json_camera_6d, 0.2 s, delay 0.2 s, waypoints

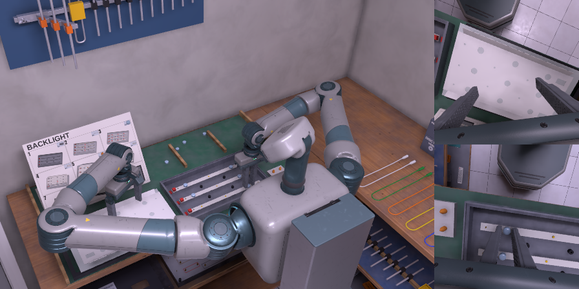R 128 157 1930, -3 77 64, -85 32 -42, 23. L -321 233 1686, -2 77 64, -48 55 -68, 128. Base. Camera 1393, 2 -77 -64
{"right": {"position": [0.128, 0.157, 1.930], "rotation": [0.526, 0.555, -0.645, -0.850, 0.318, -0.419], "gripper": 0.023}, "left": {"position": [-0.321, 0.233, 1.686], "rotation": [0.875, 0.326, -0.358, -0.484, 0.552, -0.679], "gripper": 0.128}, "base": [0.000, 0.000, 0.000]}

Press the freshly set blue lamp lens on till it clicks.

{"right": {"position": [0.129, 0.151, 1.925], "rotation": [0.525, 0.554, -0.646, -0.851, 0.317, -0.420], "gripper": 0.023}, "left": {"position": [-0.321, 0.233, 1.686], "rotation": [0.875, 0.326, -0.358, -0.484, 0.552, -0.679], "gripper": 0.128}, "base": [0.000, 0.000, 0.000]}
